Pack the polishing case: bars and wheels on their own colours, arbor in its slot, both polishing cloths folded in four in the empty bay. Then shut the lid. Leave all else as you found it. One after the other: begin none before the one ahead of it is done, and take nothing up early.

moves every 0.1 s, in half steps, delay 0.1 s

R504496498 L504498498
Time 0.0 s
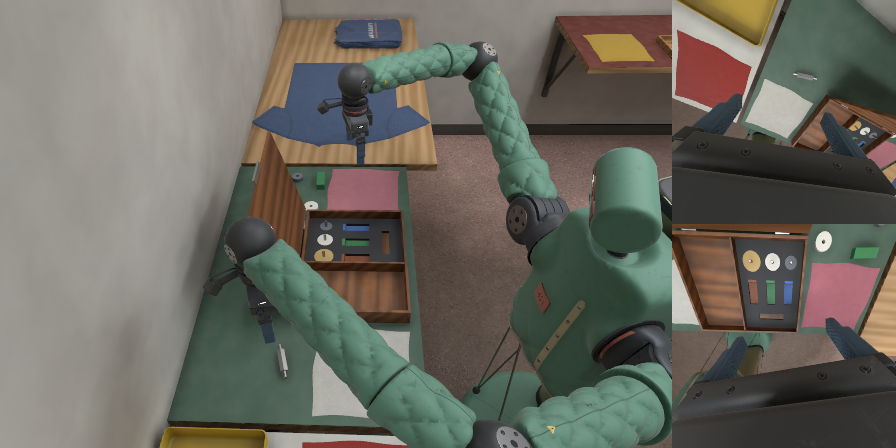C545 R508714537500600500479500598110e608685610 L458712398500600500479500598110e549676310

B499498499
B496492495
B491483489
B487474484
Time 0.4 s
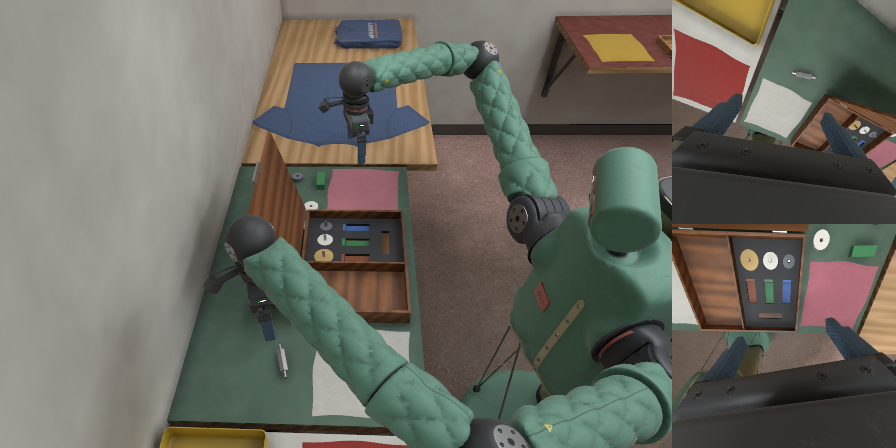C545 R509713540500600500480500598110e609685612 L459712401500600500480500598110e549676312

B483467480
R505498504 B479461475
B475455471
B474451469
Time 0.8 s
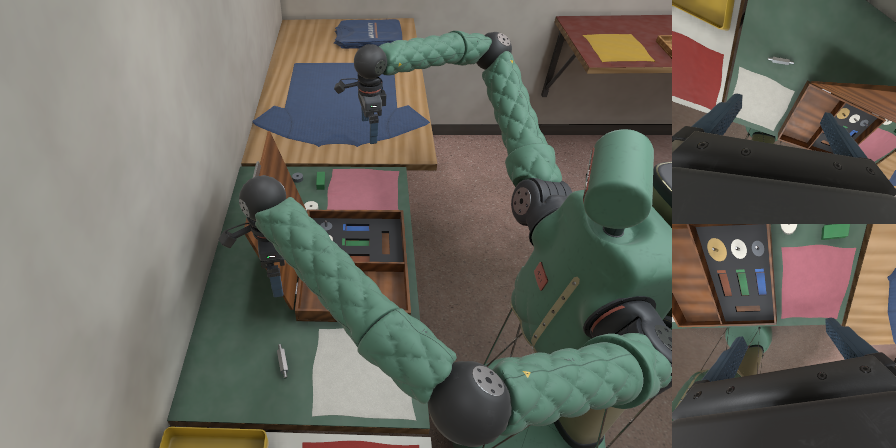C545 R521714565500600500486500599110e623687629 L462712430500600500486500599110e546676333

B472448467
B472447466
B473449467
B474452469
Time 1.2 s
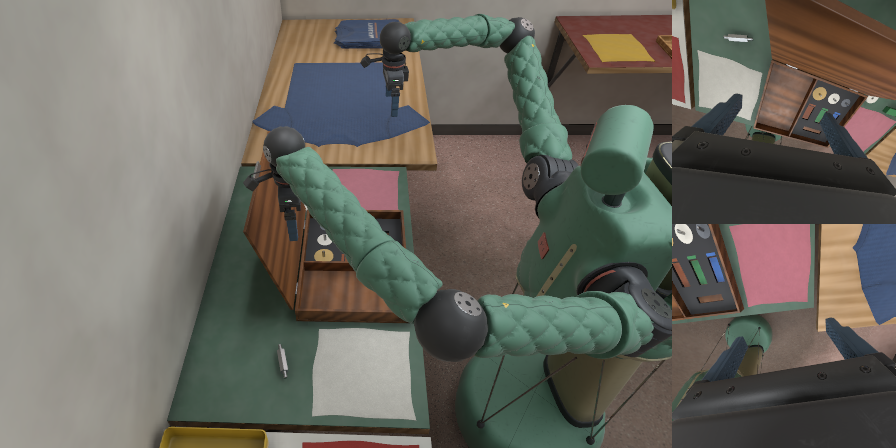C545 R544714605500600500496500600110e655686659 L471712476500600500496500600110e545676374

B476455471
B479461475
B483468479
L500498496 B487476484
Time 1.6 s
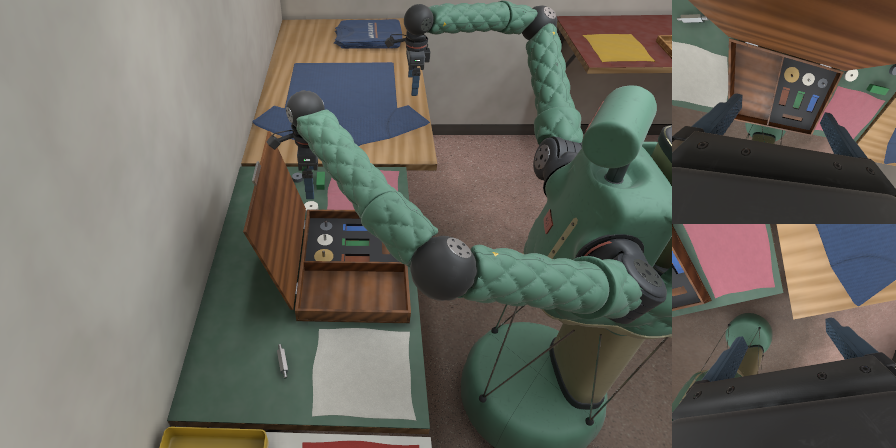C545 R561714628500600500503500600110e672685673 L479712504500600500503500600110e546676395

B491483490
B496492495
hold
hold
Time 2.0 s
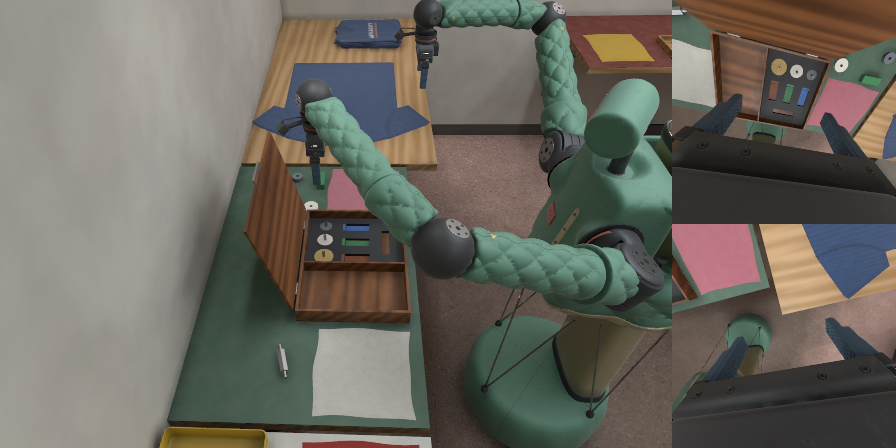C545 R567714637500600500506500600110e682684680 L483712515500600500506500600110e547676406

hold
hold
hold
hold
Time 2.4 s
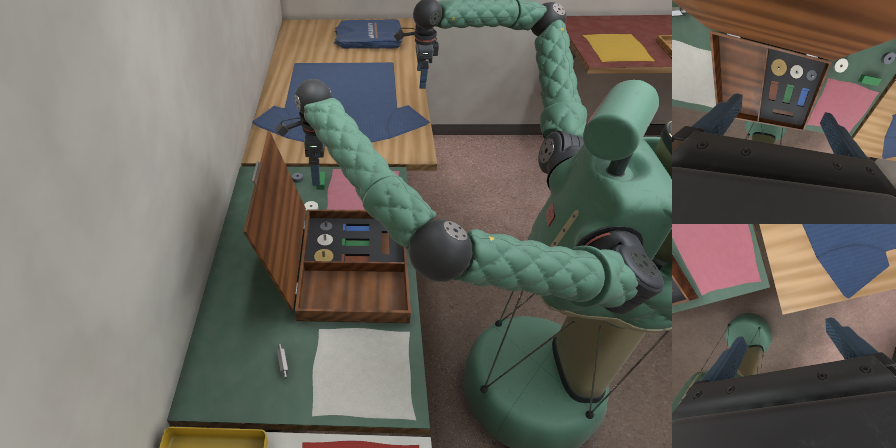C545 R567714637500600500506500600110e683686681 L483712515500600500506500600110e547676407

hold
hold
L502510513500490500500
L501526533501480497500
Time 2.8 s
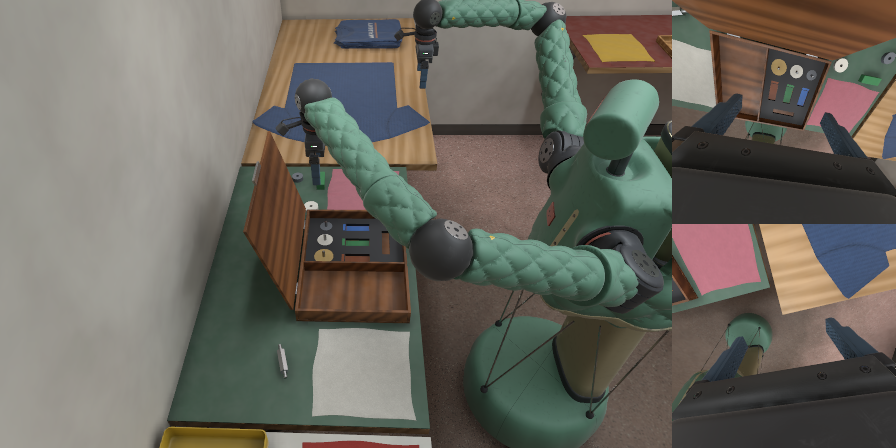C545 R567714636500600500506500600110e682685681 L482712515500600500505500600110e547676407

L502544560500468496500
L499556572500460496500
L501568585502452495500e476526584
L499572586502448495500
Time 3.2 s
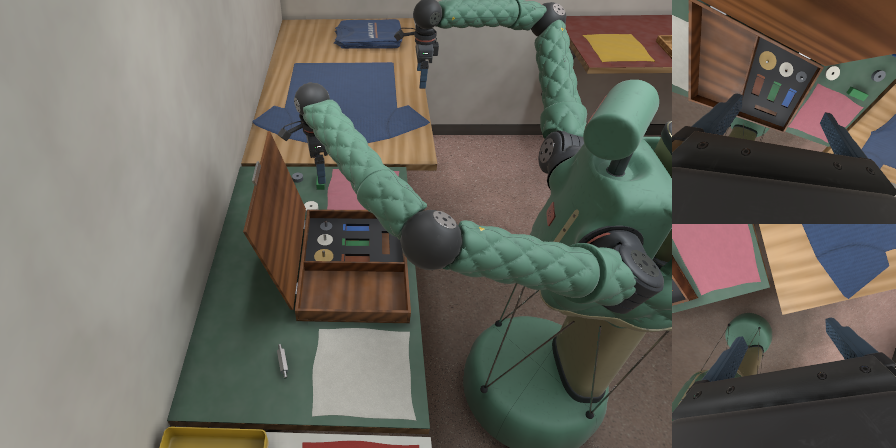C545 R567714637500600500506500600110e682686681 L482724530504600500477501597110e543679420

L500572588504448494500
L498572589504448495500
L498570589504448495500
L498574593504448495500e485540593
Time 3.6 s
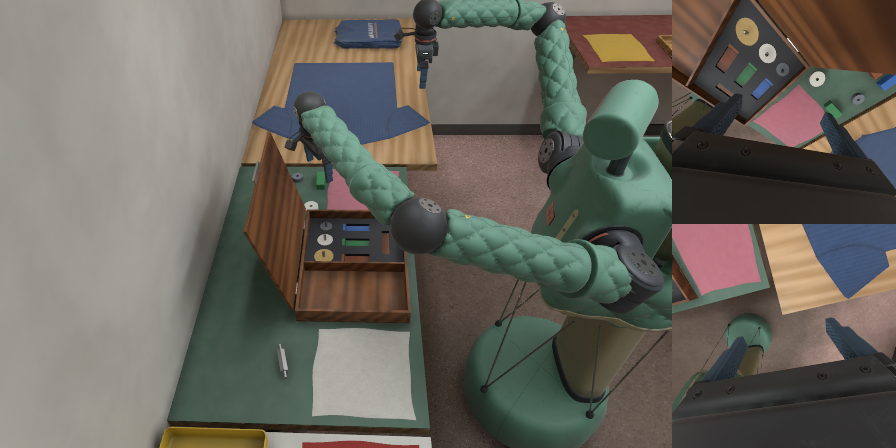C545 R567714636500600500505500600110e682685680 L481737547507600504446500584110e540684431

L497572591505448497500
L497568589505448497500
L497572589505448497500
L496570592506448499484
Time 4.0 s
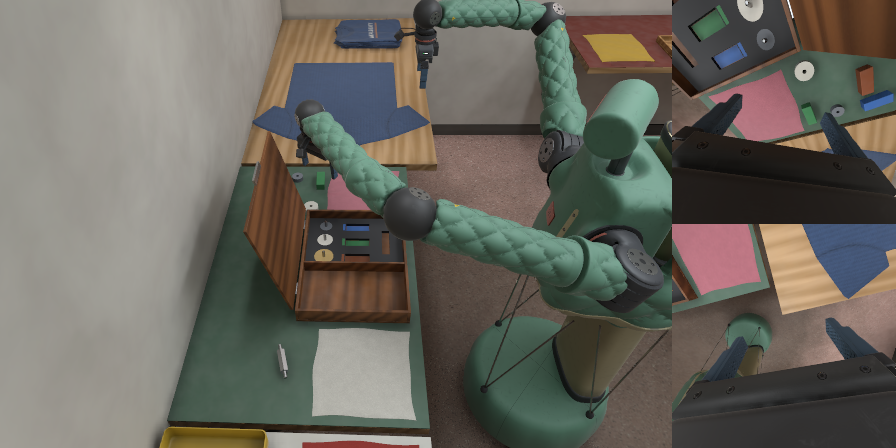C545 R567714636500600500506500600110e682685681 L480753566508599509419501559110e538691447

L496570592506448499500
L496564592508448498460
L498566596509448500500e509550601
L496562592507450501482
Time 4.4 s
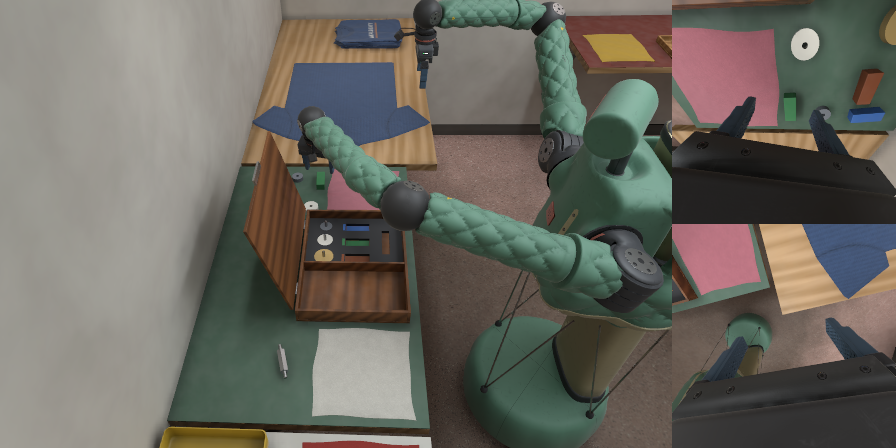C545 R567714636500600500506500600110e682685680 L479768586505599516403501525070e538700463

L497562578505460502500
L497560555504472503500
L498548530503486501500
R503496496 L500536513503494501500
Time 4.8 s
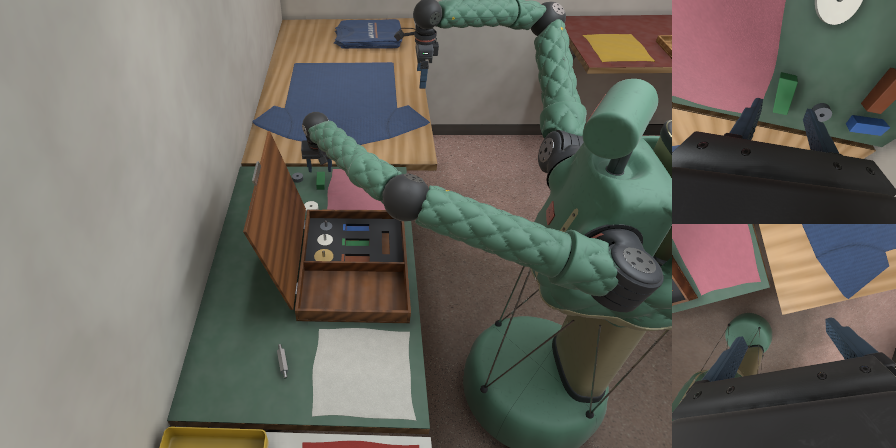C545 R567714636500600500505500600110e682685680 L478783601500598520400501499058e540709480

L501516502
hold
hold
hold
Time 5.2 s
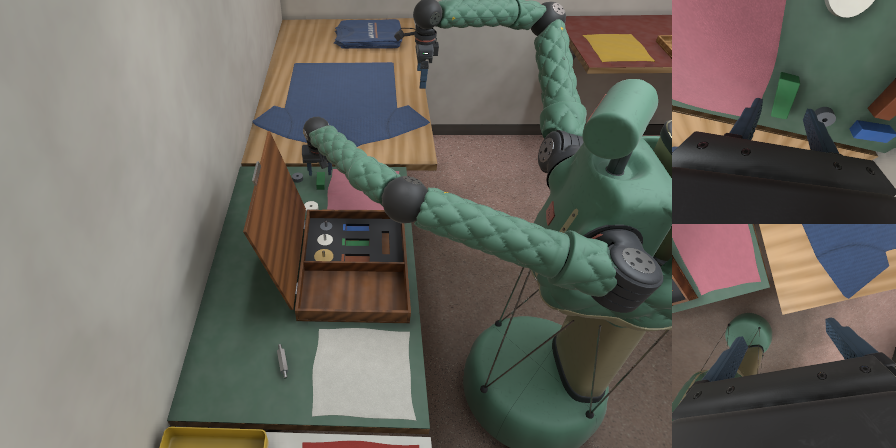C545 R567714636500600500506500600110e683685680 L478785602500598520400500499058e540710480

hold
hold
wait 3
L505494497
hold
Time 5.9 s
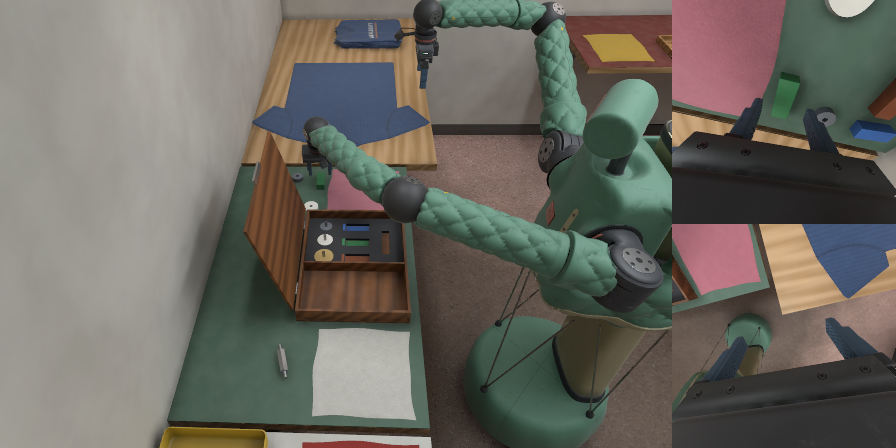C545 R567714636500600500506500600110e683685680 L478785602500598520400500499058e540710480

hold
L503496496
hold
L502500499
L502514504498500501500
L501528506
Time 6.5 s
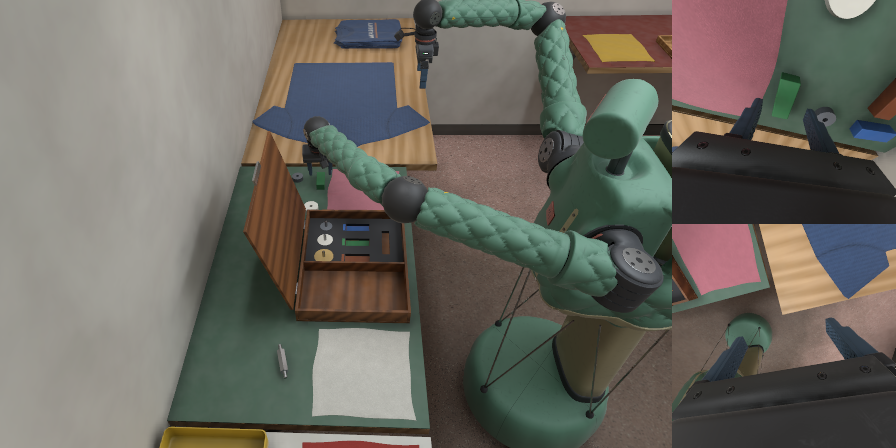C545 R567714636500600500506500600110e683685680 L478785602500598520400500499058e540711481

L501534506500502500500
L500532504500502500500
L502528504
L502520504
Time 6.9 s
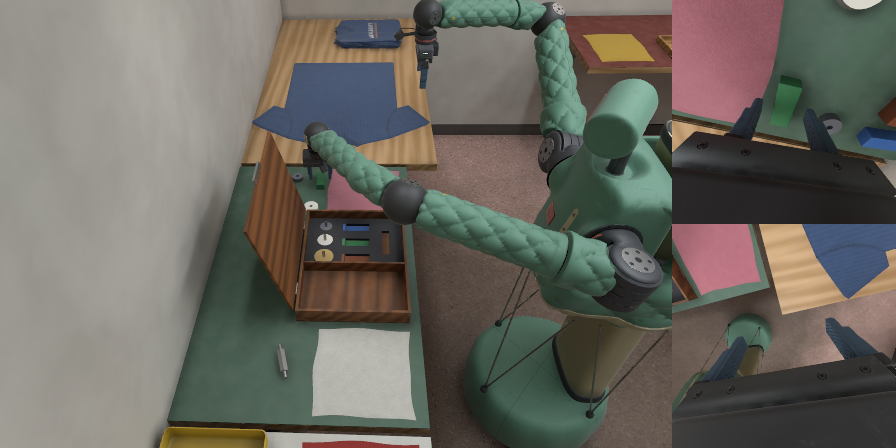C545 R567714637500600500506500600110e682685680 L478792603500598520400500499058e540715483

hold
L502500499
L503496496500500500461
hold
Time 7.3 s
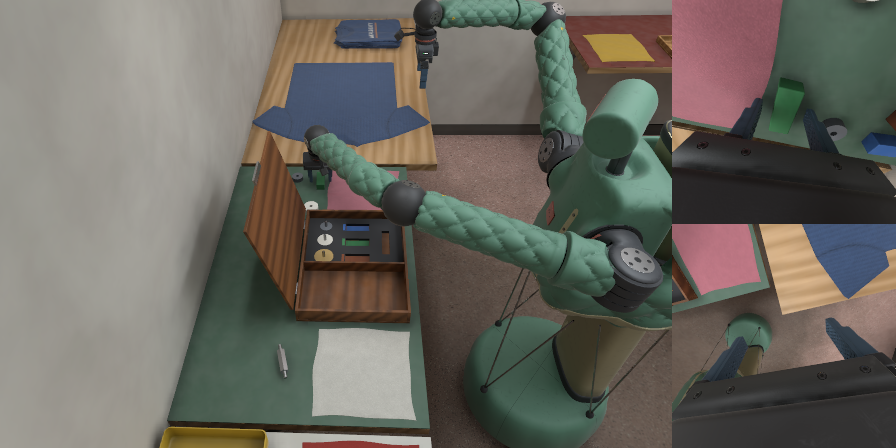C545 R567714636500600500506500600110e683685680 L478795604500598519400500500058e540717484

hold
hold
hold
hold
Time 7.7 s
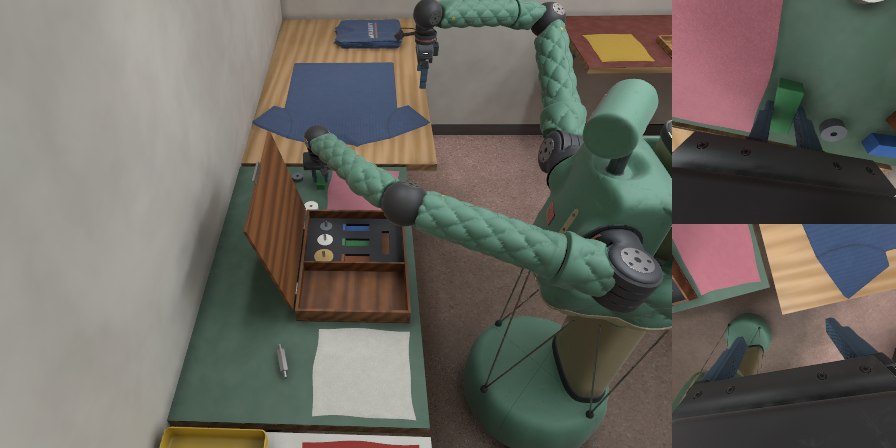C545 R567714636500600500506500600110e683685680 L478795604500598519400500500029e540717484

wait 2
L503476492
L503454485
L509432469501496502500
L516428453500488500500
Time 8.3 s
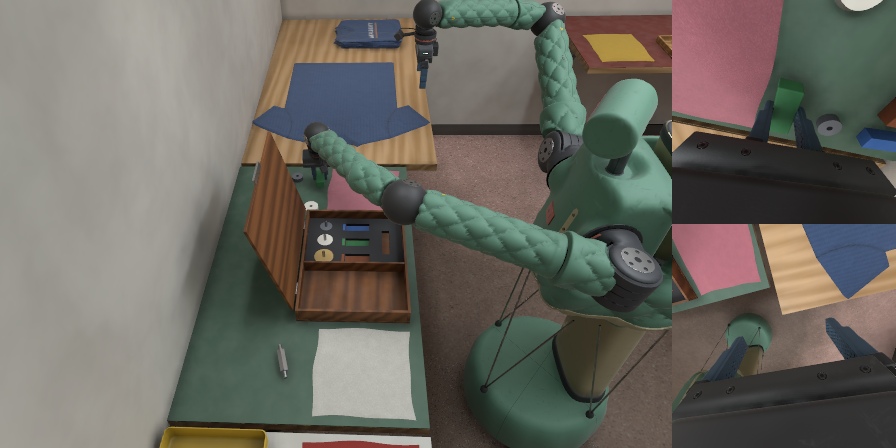C545 R567714637500600500505500600110e682685680 L479788601499598519400500499029e539711480

L522436430500468500500e496436439
L532454414502450499500e498424427
L540470398502438499500
L545482391499436498500
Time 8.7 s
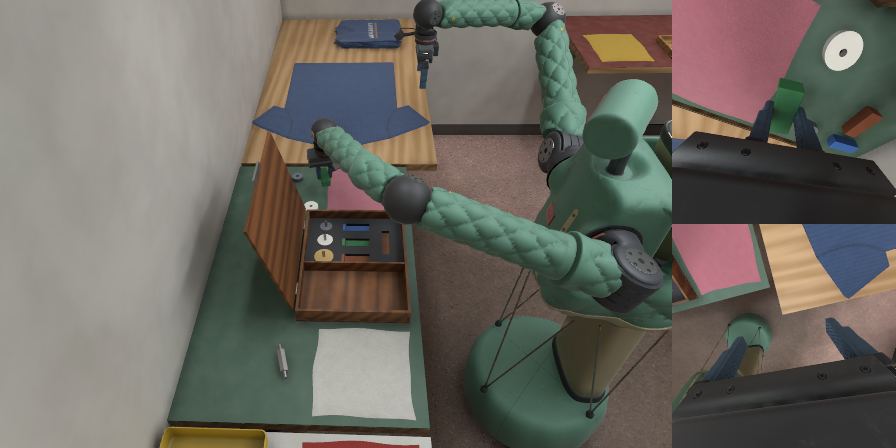C545 R567714636500600500506500600110e683685680 L483779588494598519404499474029e539698467

L546488389499436498500
L547488386499436498500
L546486384500436500500e532418441
L547486386500436500500e540416450
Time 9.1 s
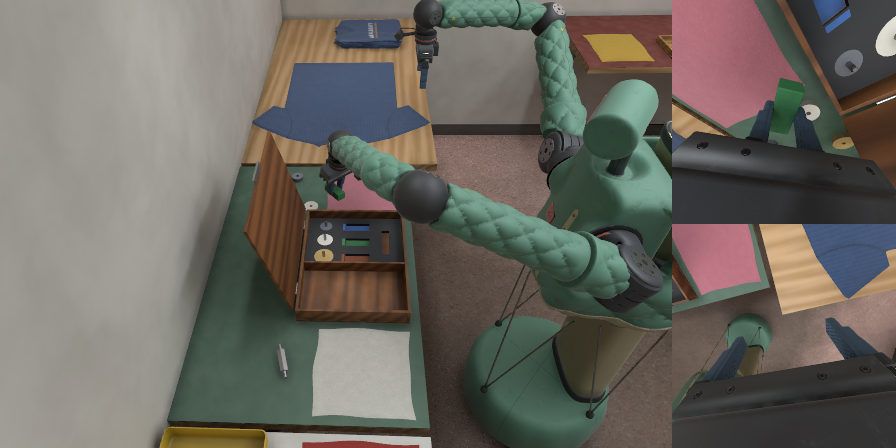C545 R567714636500600500506500600110e683685680 L493777565487598515425500434029e543679448

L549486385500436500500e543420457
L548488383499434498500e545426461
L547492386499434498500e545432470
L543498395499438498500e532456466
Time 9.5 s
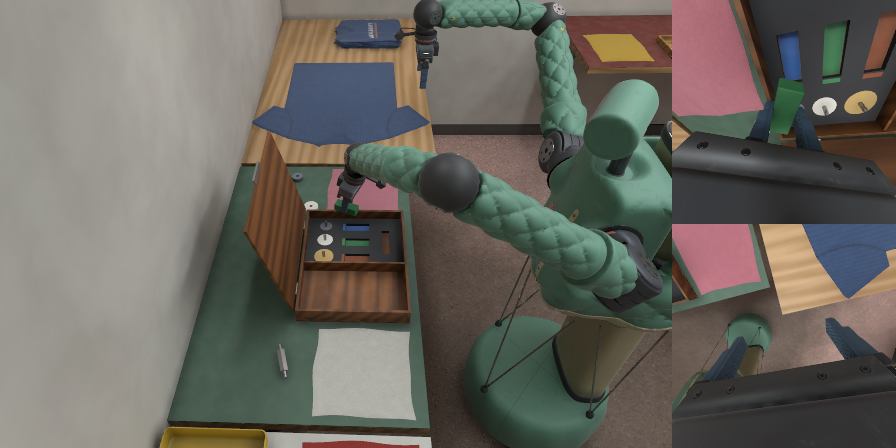C545 R567714636500600500505500600110e682685681 L502775542481598509461501408029e553660436

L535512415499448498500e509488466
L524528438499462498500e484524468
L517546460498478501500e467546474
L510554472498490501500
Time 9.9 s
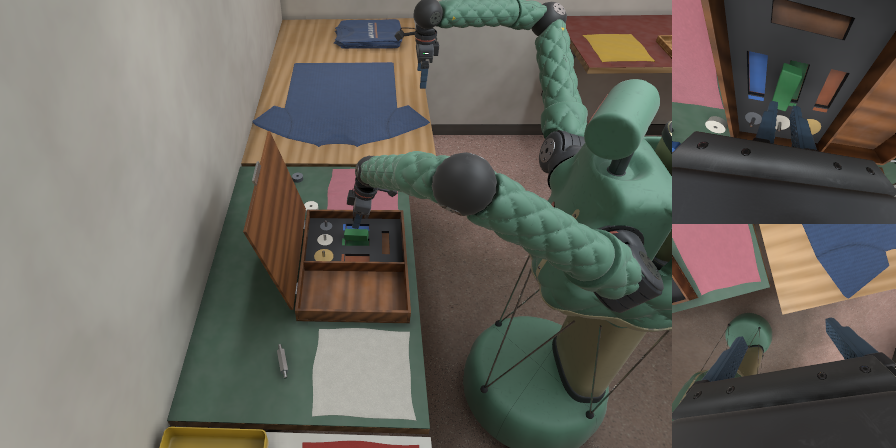C545 R567714636500600500506500600110e682685681 L508780526480598501495500400019e556656425

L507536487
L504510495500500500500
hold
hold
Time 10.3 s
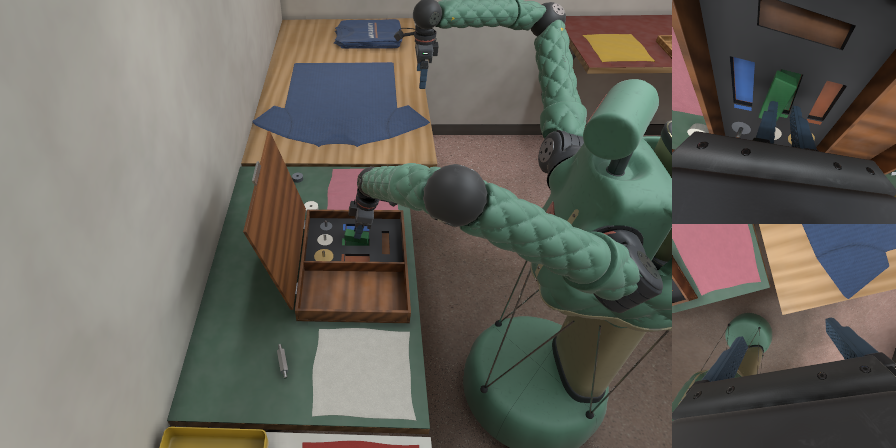C545 R567714637500600500505500600110e682686681 L509785524480598501496500400019e554658425

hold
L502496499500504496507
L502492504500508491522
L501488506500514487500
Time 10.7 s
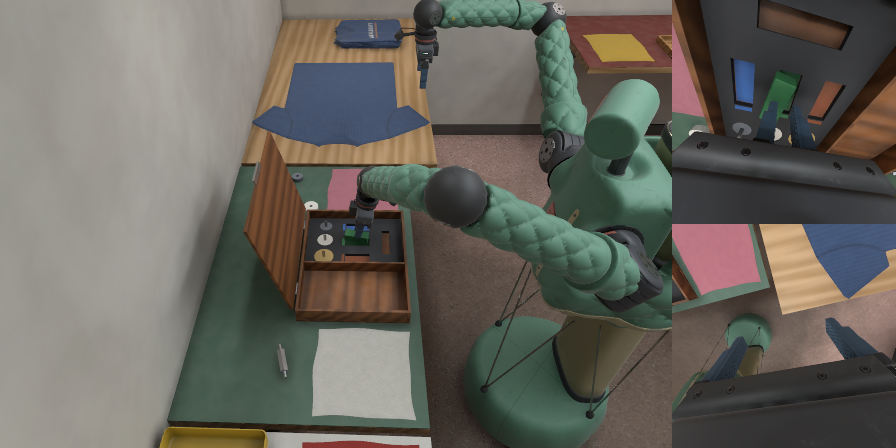C545 R567714636500600500505500600110e682685681 L509785524482598501494500400019e554659424

L502484508498518483534
L504484507497518481500
L504486507497516481539
L503490505499512485500
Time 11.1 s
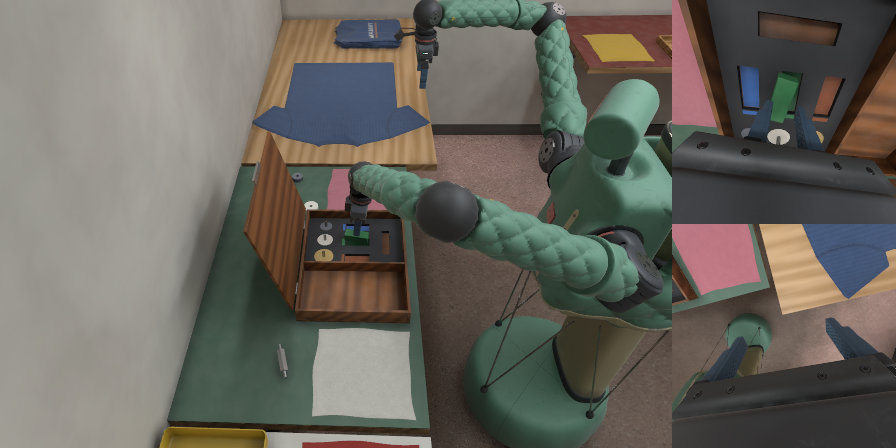C545 R567714636500600500506500600110e682685681 L509782527495600501481500402053e549667421

L501492502499508489500
L502492499500504496500
hold
hold
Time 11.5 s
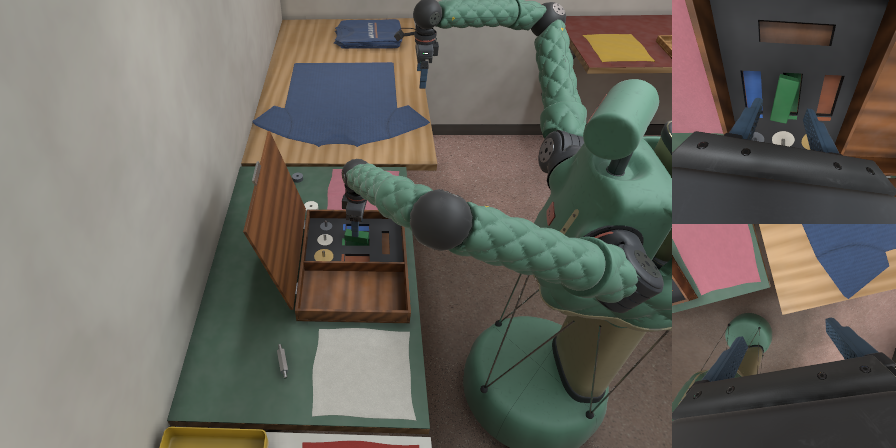C545 R567714636500600500505500600110e682685681 L509781527500600500477500403058e548669420

L502498499
hold
hold
hold
hold
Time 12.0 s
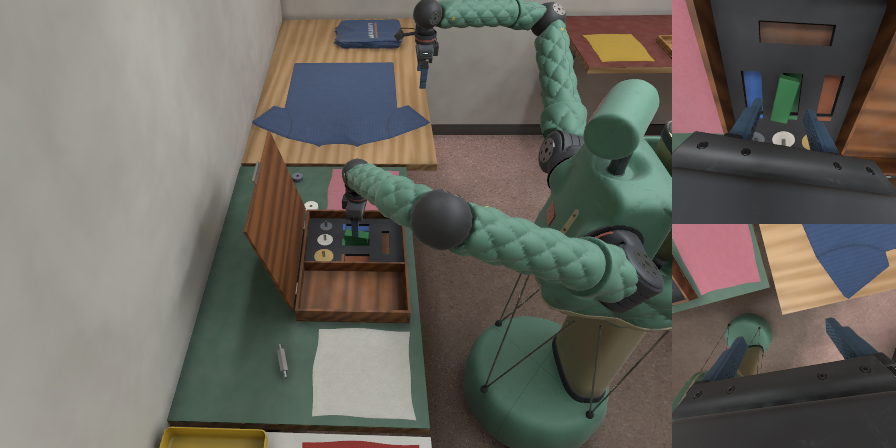C545 R567714636500600500506500600110e682685681 L509781527500600500477500403058e548669420

hold
L501512497498502501500
L498526496
L496534497500502500500
L497532499
L502528499
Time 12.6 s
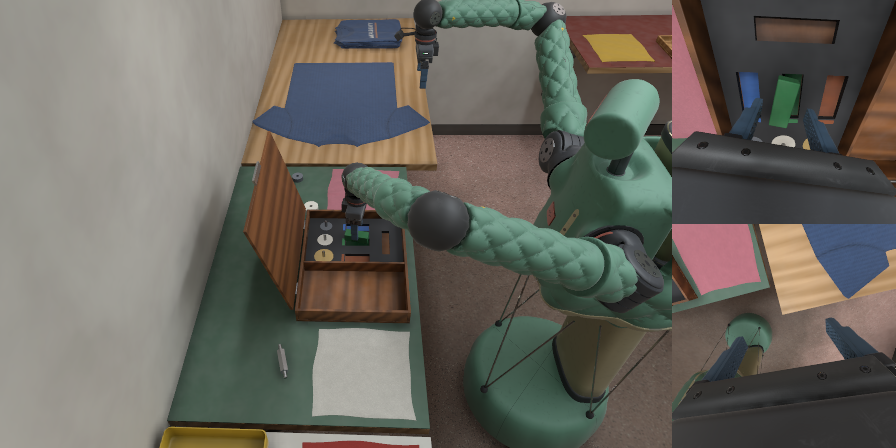C545 R567714637500600500505500600110e682685681 L509786527500600500476500403058e546671421

L504522498
L502510499
hold
hold
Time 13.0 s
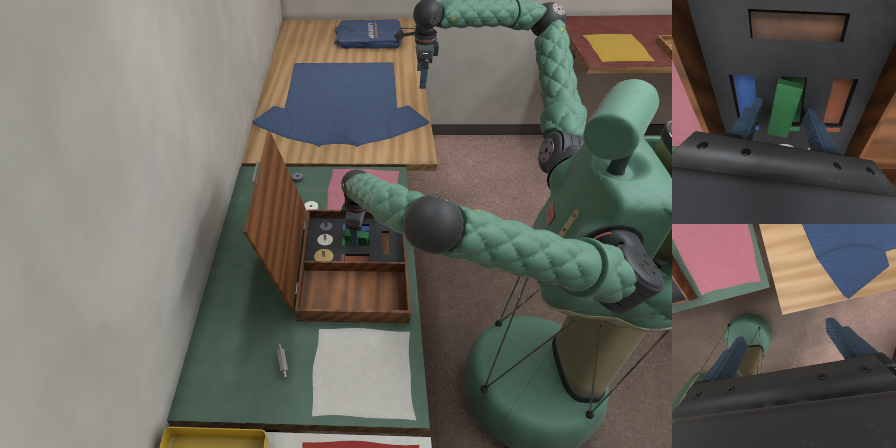C545 R567714636500600500505500600110e682685681 L508791527500600500476500403058e545674422

L503496496500500500461
hold
hold
hold
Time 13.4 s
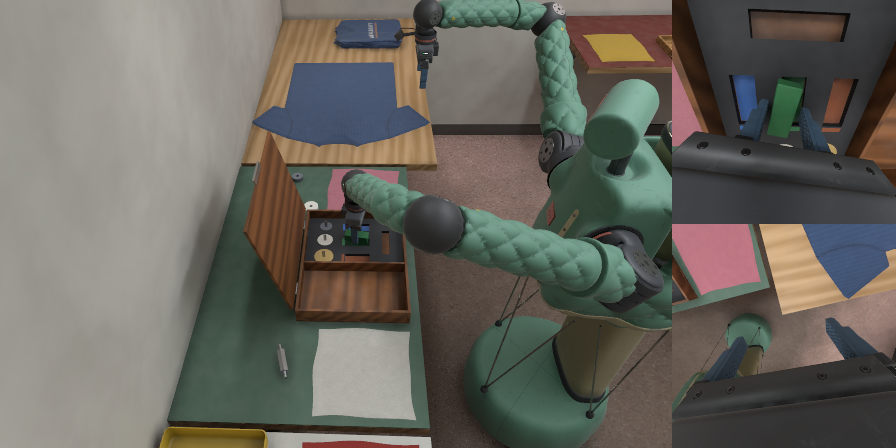C545 R567714636500600500506500600110e682685681 L509791527500600500476500403029e545674422

L502498499
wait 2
L503490496500498500500
L504484494500496500500
L504484491501490502500
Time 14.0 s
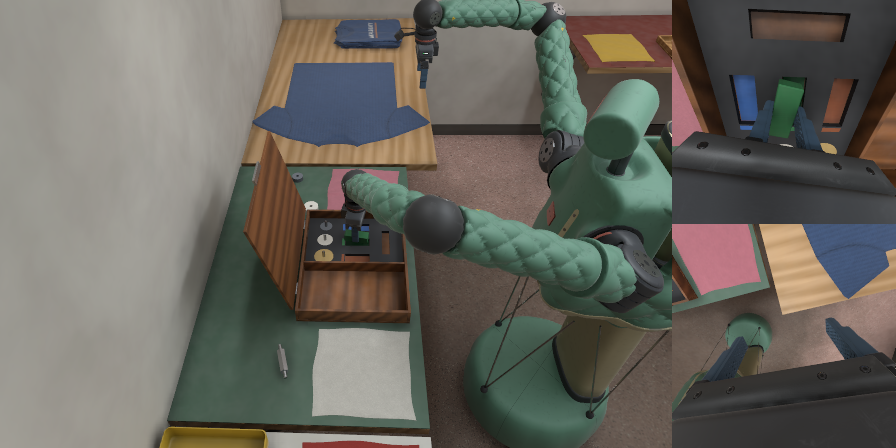C545 R567714636500600500505500600110e682685681 L509791527500600500476500403029e545674422

L503490489501484502500
L505496488500480500500e501494511
L505498488500478500500
L504500491500482500500
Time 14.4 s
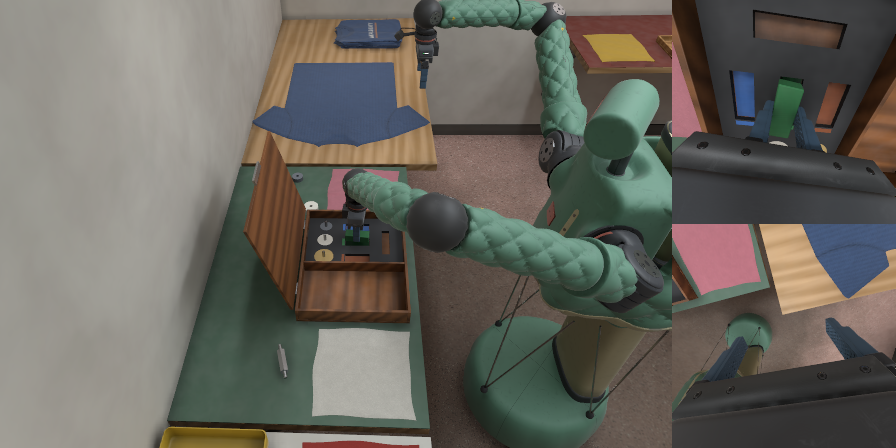C545 R567714636500600500506500600110e682685681 L509789525500600500486500401029e547671421

L504498494500488500500
hold
L503496496
hold
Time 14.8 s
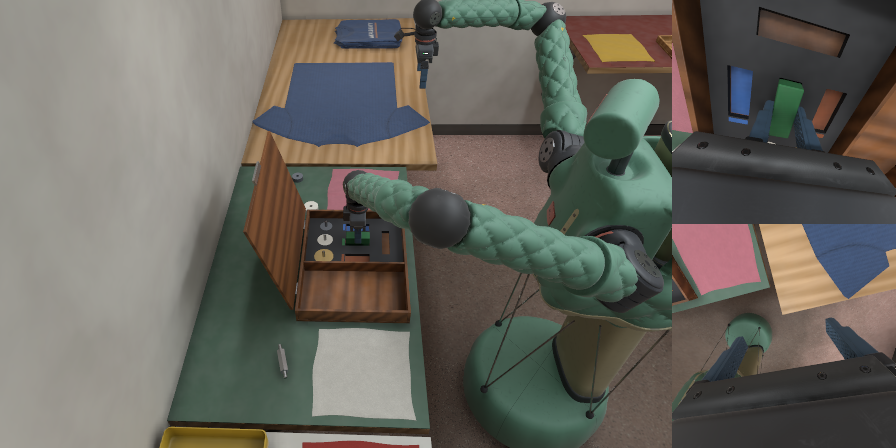C545 R567714636500600500506500600110e682685681 L510789524500600500495500400029e547670421

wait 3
L501498497
L501500497
L501504497
L501506497
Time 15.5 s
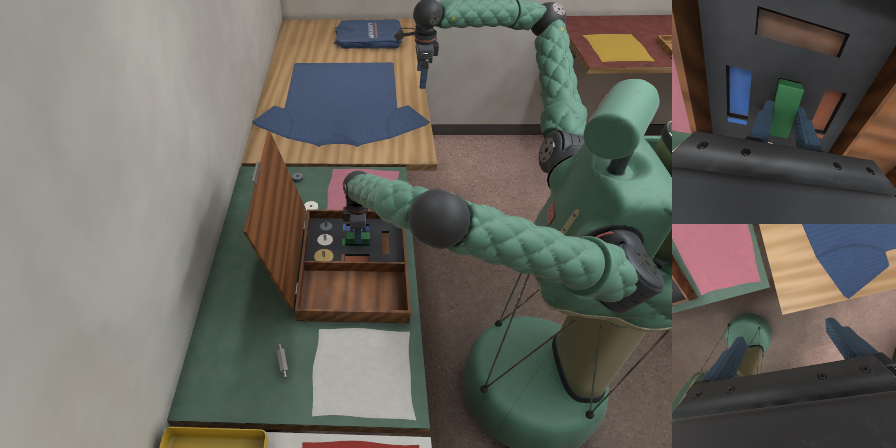C545 R567714636500600500506500600110e682685681 L510790524500600500495500400029e547670421

L501506497
L501506497
L502506499
L502506499
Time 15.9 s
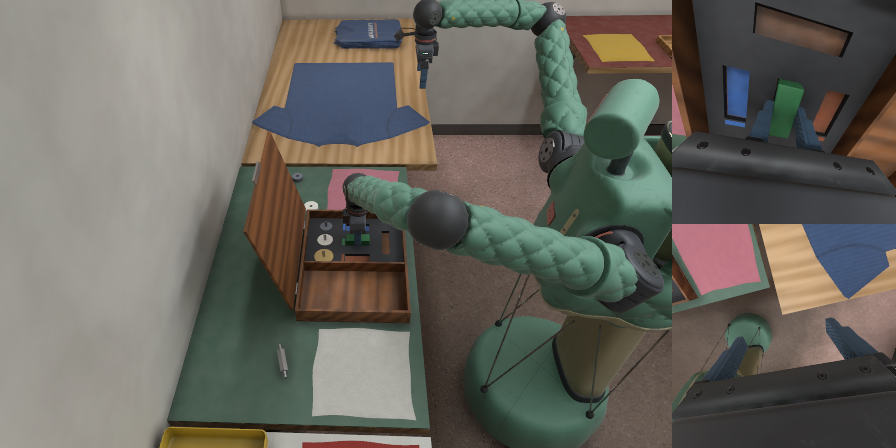C545 R567714636500600500506500600110e682685681 L509792524500600500495500400029e547671422

L502506499
L502504499
hold
hold
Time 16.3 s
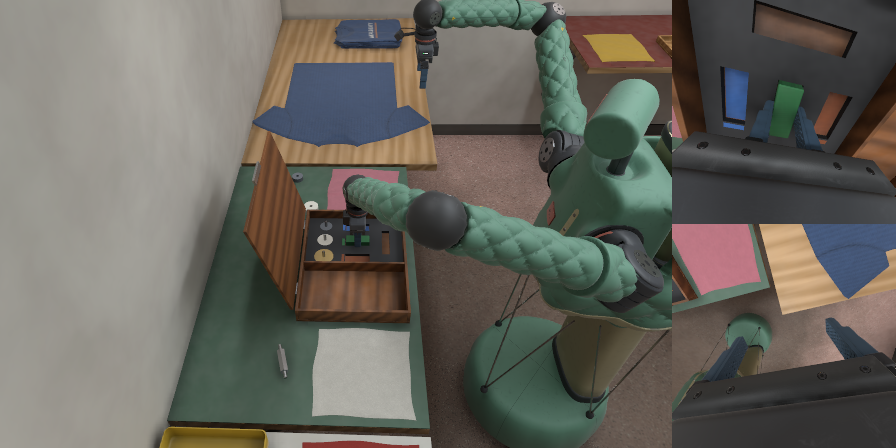C545 R567714636500600500505500600110e682685681 L509793524500600500495500400029e546672422

hold
R503498501
R502498504498502501500
R501500506498504501500
R503502510498506501500
R502502513496506502500
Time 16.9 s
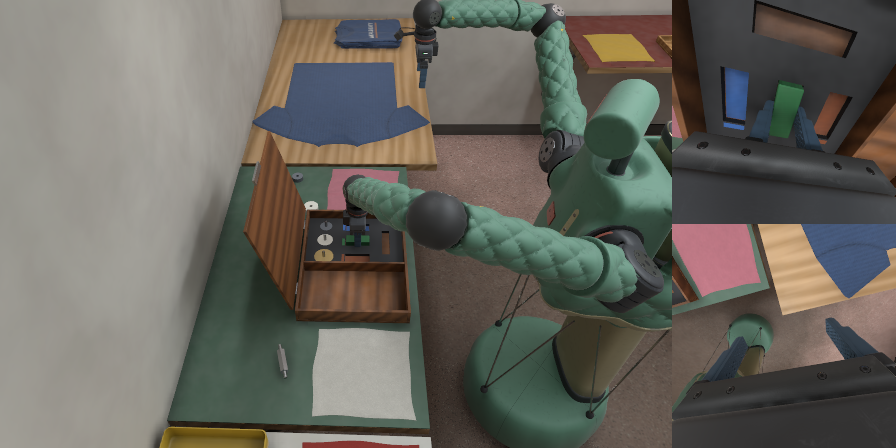C545 R567715638500600499508501600110e683687681 L509793524500600500495500400029e546672422

R501504515495508503500
R499508521495510503500
R498510523494512501500
R497512524494512501500e496520506
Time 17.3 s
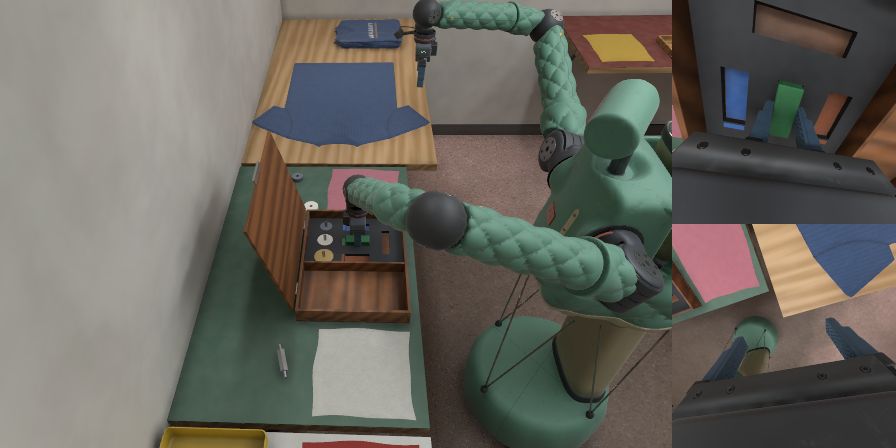C545 R567716642498600495513505599110e683692683 L509793524500600500495500400029e546672422

R498514526492512502500
R496516527492514502500
R493520530492516502500
R491524530492516502500e489544513
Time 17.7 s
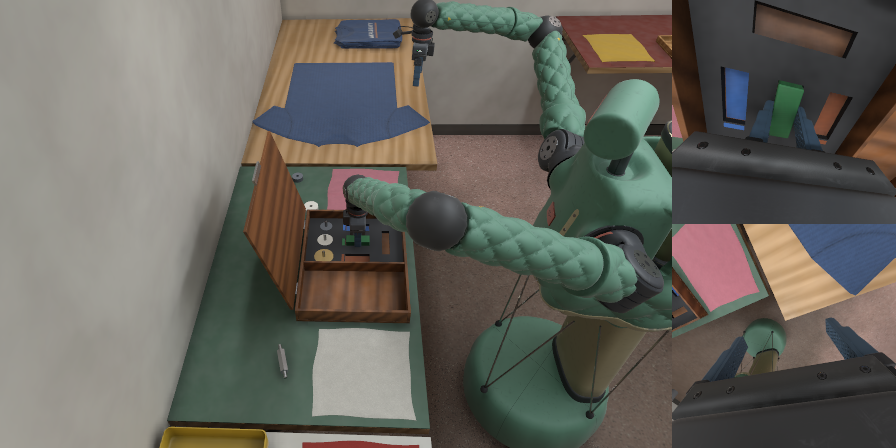C545 R565721648496599489524512596110e684700686 L509793524500600500495500400029e546672422

R491528530489516501500e485554514
R487528527489516501500e482554514
R484532526488518499500e478558514
R482534523490516498500e473564514
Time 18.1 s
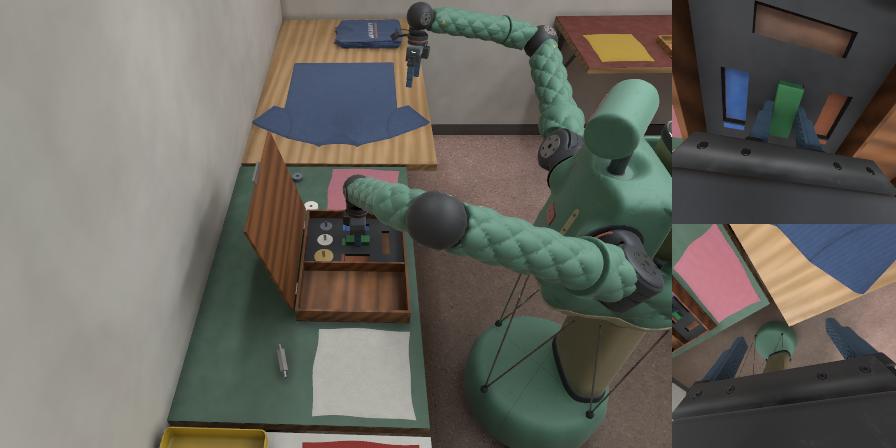C545 R562726654494598483534518592110e684708688 L509793524500600500495500400029e546672422

R477538521488516499500e466568513
R473540518488516499500e463572512
R470540516489516497500e456574511
R466542508489516497500e449578510
